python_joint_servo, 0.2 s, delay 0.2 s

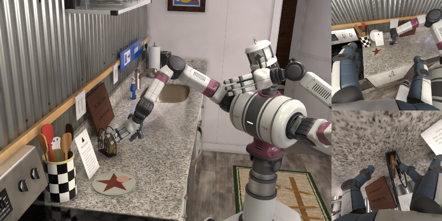R joints 137 42 30 96 -91 -70 42, 589 -448 1028, 19 -47 -86, 98 5 18, 59, tips 0 -39 145, 23 101 130, 0 38 146, -23 100 132. L joints 138 61 101 120 124 50 -81, 402 82 1424, 44 -83 -35, -89 -44 -7, 126, tips 0 76 145, 23 -74 147, 0 -74 147, -23 -74 147. Torso joints 218. Camera 1446 1021 1819, -56 -75 -35, -80 59 3
right.servo_j([2.393, 0.728, 0.519, 1.674, -1.583, -1.227, 0.738])
right.gripper.move(0.059)
right.move_thumb(0.000, -0.039, 0.145)
right.move_index(0.023, 0.101, 0.130)
right.move_middle(0.000, 0.038, 0.146)
right.move_ring(-0.023, 0.100, 0.132)
left.servo_j([2.411, 1.066, 1.762, 2.090, 2.162, 0.870, -1.421])
left.gripper.move(0.126)
left.move_thumb(0.000, 0.076, 0.145)
left.move_index(0.023, -0.074, 0.147)
left.move_middle(0.000, -0.074, 0.147)
left.move_ring(-0.023, -0.074, 0.147)
torso.move(0.218)

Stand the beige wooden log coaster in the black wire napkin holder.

right.servo_j([2.466, 0.764, 0.504, 1.747, -1.579, -1.267, 0.745])
right.gripper.move(0.060)
right.move_thumb(0.000, -0.039, 0.144)
right.move_index(0.023, 0.103, 0.129)
right.move_ring(-0.023, 0.103, 0.129)
left.servo_j([2.410, 1.065, 1.760, 2.091, 2.160, 0.869, -1.420])
